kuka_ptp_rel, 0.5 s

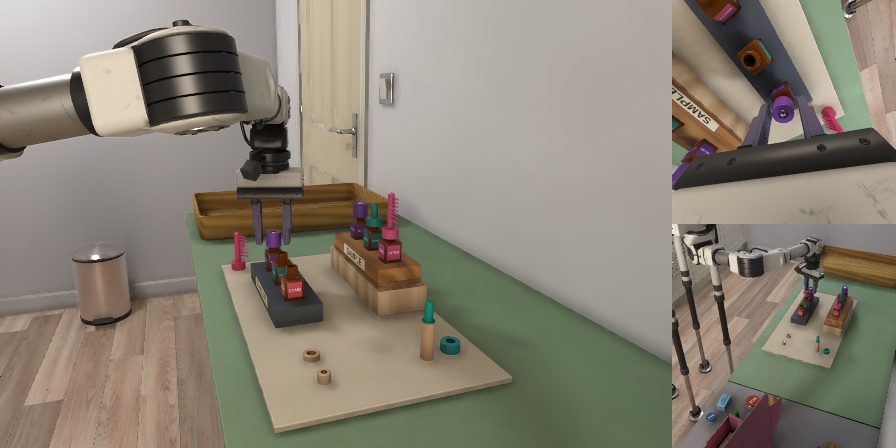R joints 15 101 -94 105 -81 83 2, 629 301 96, 0 0 -100, -100 5 0, 37. Torso joints 633. Base. Camera 705 -551 355, 4 96 -27, 100 -4 0

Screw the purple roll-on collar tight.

PTP_REL {A1 0.21, A2 -2.22, A3 1.76, A4 0.11, A5 -1.84, A6 2.15, A7 -53.96}
